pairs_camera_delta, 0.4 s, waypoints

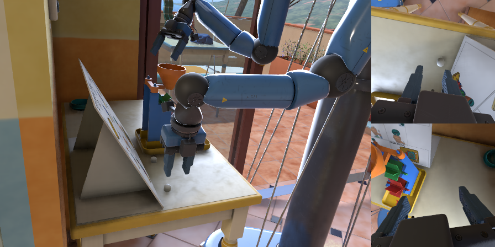R -78 -254 1111, -46 88 -11, -75 -32 58, 94. L -22 113 767, -16 81 56, -93 6 -36, 38. Base. Camera 471, 9 -92 -39

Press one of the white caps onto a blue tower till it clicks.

R: position x=-28 y=-11 z=+100 rotation rx=+0.4 ry=+0.2 rz=+0.0 | L: position x=-21 y=+13 z=+9 rotation rx=-0.1 ry=-0.1 rz=+0.2 | base forward=+0 left=+0 turn_left=+0.0
